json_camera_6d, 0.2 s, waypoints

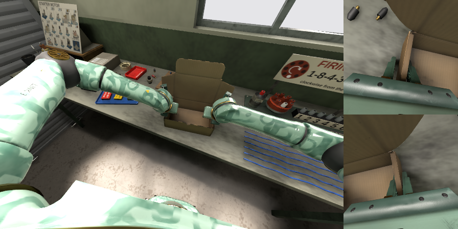R 209 11 600, 11 12 99, 97 21 -13, 10. L -13 -23 636, 14 13 98, 97 19 -16, 26. Base. Camera 510, 0 -62 -78
{"right": {"position": [0.209, 0.011, 0.600], "rotation": [0.226, -0.970, 0.088, 0.968, 0.214, -0.135], "gripper": 0.010}, "left": {"position": [-0.013, -0.023, 0.636], "rotation": [0.208, -0.972, 0.104, 0.968, 0.190, -0.162], "gripper": 0.026}, "base": [0.000, 0.000, 0.000]}

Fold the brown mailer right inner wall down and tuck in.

{"right": {"position": [0.208, 0.011, 0.599], "rotation": [0.233, -0.968, 0.091, 0.967, 0.221, -0.125], "gripper": 0.005}, "left": {"position": [-0.013, -0.023, 0.637], "rotation": [0.208, -0.973, 0.102, 0.968, 0.190, -0.162], "gripper": 0.026}, "base": [0.000, 0.000, 0.000]}
